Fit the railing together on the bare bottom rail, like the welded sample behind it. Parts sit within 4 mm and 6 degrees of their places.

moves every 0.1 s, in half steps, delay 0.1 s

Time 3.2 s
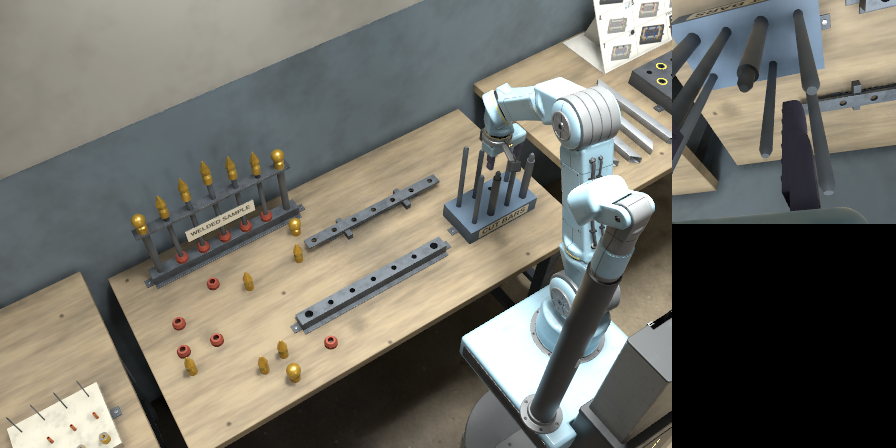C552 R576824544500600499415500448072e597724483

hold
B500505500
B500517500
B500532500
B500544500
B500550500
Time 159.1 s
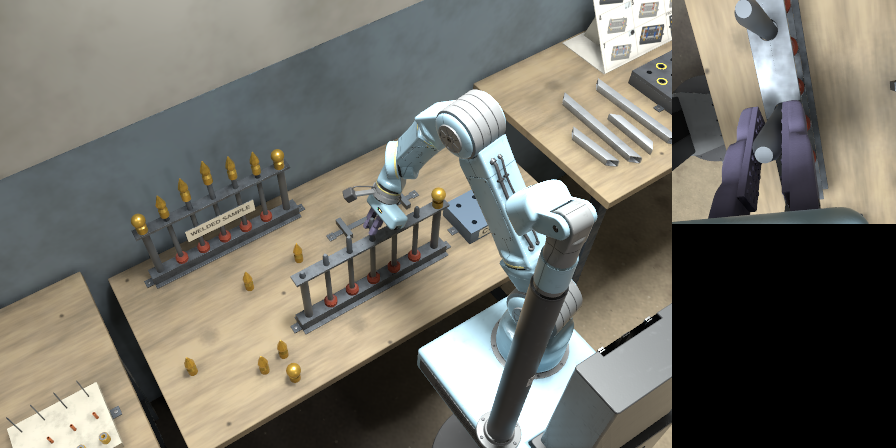C552 R498828503460588474448501585013e544718475

hold
R500498502
R500486506
R502472510500502500500
R510452512
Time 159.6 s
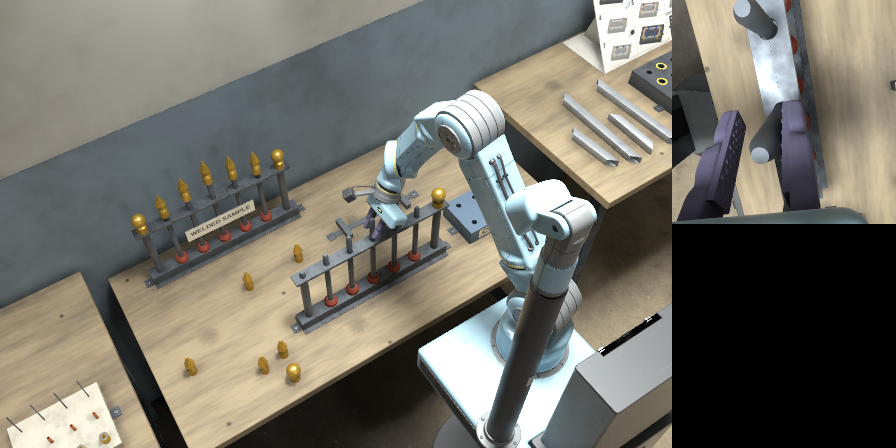C552 R498828503461588474447501585026e544718475

R516440516502502500517
R508442526
R492458536
R470486550500502498500
R452508560502504496500
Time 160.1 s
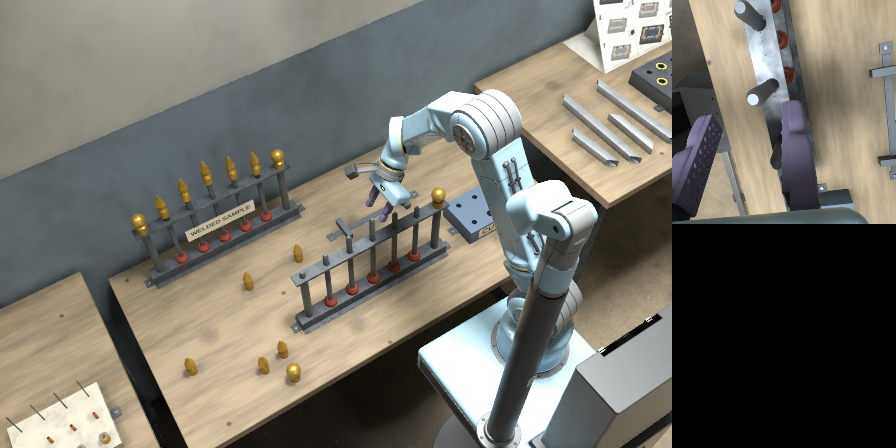C552 R499814509460588476449500586043e549713470

R436530564502502496500
R430546562502502496500
R428558556504504496500
R428566546504504496500
R428576532504504496500
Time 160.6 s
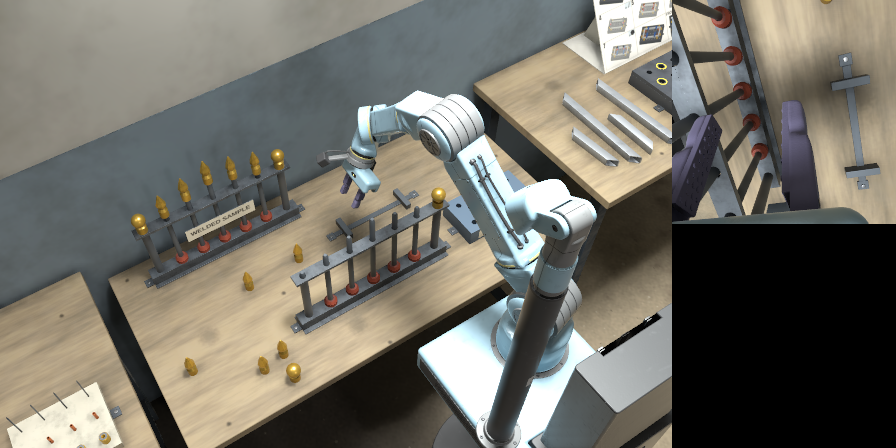C552 R482823526463590478451501587043e535727481

R432582522504504496500
R436584510504504496500
R438590506504504496500
R440590502504502496500
R440590500502502496500
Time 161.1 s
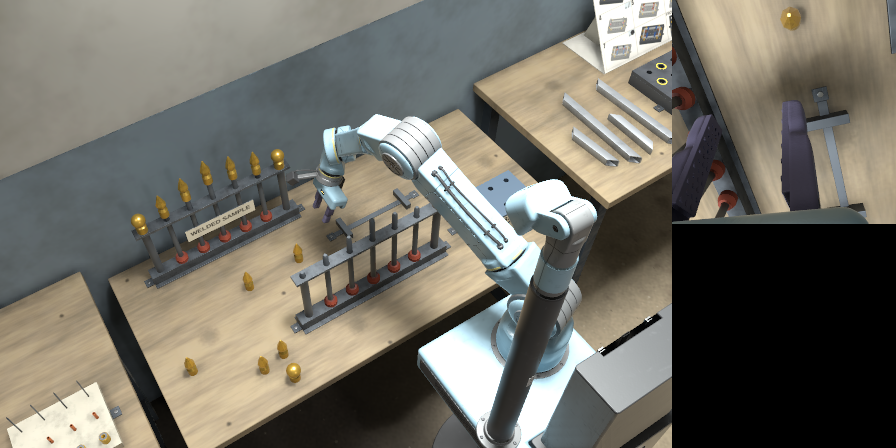C552 R464845531467593482454501589043e518747488

R440588500502504498500
R444582500502504498500
R458562498
R472540498502500500500
R486518500
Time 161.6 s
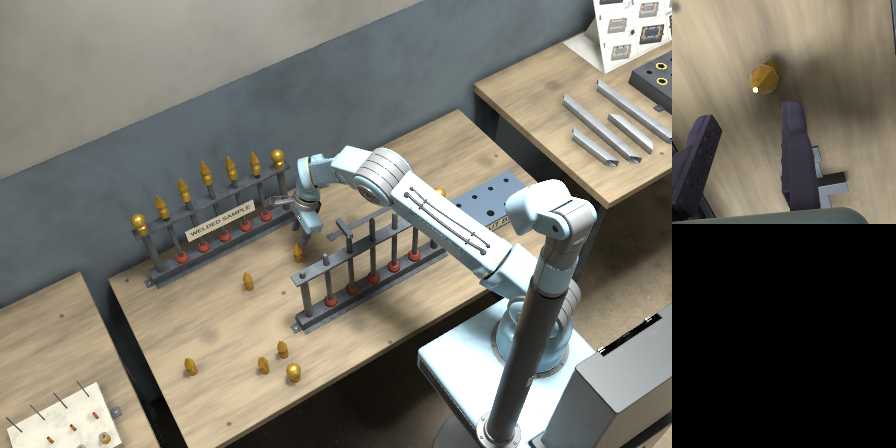C552 R449867531470594484456501590043e506769490

hold
hold
hold
R500522496
R500546492
